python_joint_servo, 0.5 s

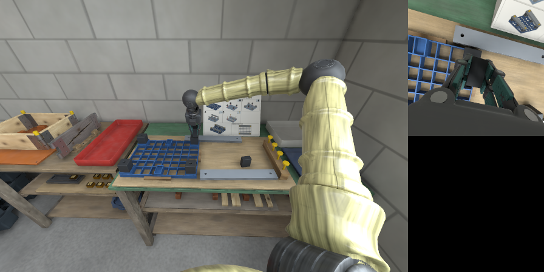R joints 130 51 44 105 90 69 83, 788 -385 162, 28 -20 -94, -58 -81 0, 27. Torso joints 561. Base. Head -31 35. Camera 126 -47 627, 70 -42 -57, -52 -86 0
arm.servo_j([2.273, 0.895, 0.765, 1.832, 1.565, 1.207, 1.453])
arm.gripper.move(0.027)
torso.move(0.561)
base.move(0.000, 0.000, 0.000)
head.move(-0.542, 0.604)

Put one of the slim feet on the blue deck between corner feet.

arm.servo_j([2.159, 0.695, 0.852, 1.660, 1.623, 1.176, 1.457])
arm.gripper.move(0.019)
torso.move(0.562)
head.move(-0.540, 0.605)
